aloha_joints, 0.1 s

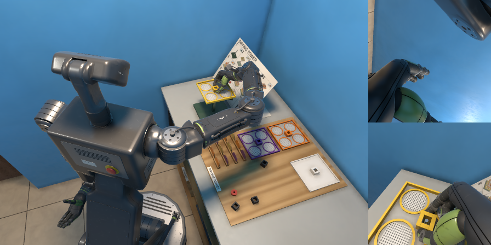R joints 86 47 -95 56 135 -61 -29, 587 -264 994, -28 40 -88, 83 56 -1, 16, tips 16 24 124, 15 64 125, 7 45 62, -10 43 56, -22 42 51. L joints 8 17 -120 26 117 -99 -7, -144 284 701, -64 16 75, 77 15 62, 96, tips 15 12 123, 21 -106 124, 4 -106 125, -13 -107 122, -28 -104 102. Torso joints 458. Base. Camera -364 -386 1854, 61 19 -77, 29 -96 -1
[0.142, 0.299, -2.091, 0.456, 2.047, -1.720, -0.121, 1.00, 0.015, 0.012, 0.123, 0.021, -0.106, 0.124, 0.004, -0.106, 0.125, -0.013, -0.107, 0.122, -0.028, -0.104, 0.102, 1.509, 0.819, -1.665, 0.984, 2.362, -1.073, -0.507, 0.16, 0.016, 0.024, 0.124, 0.015, 0.064, 0.125, 0.007, 0.045, 0.062, -0.010, 0.043, 0.056, -0.022, 0.042, 0.051, 0.458, 0.000, 0.000, 0.000]

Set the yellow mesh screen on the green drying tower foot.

[0.142, 0.299, -2.091, 0.455, 2.047, -1.720, -0.122, 1.00, 0.015, 0.012, 0.123, 0.021, -0.106, 0.124, 0.004, -0.106, 0.125, -0.013, -0.107, 0.122, -0.028, -0.104, 0.102, 1.456, 0.812, -1.648, 0.974, 2.358, -1.043, -0.548, 0.00, 0.017, 0.035, 0.122, 0.016, 0.053, 0.122, 0.007, 0.045, 0.062, -0.010, 0.044, 0.056, -0.022, 0.042, 0.051, 0.458, 0.000, 0.000, 0.000]
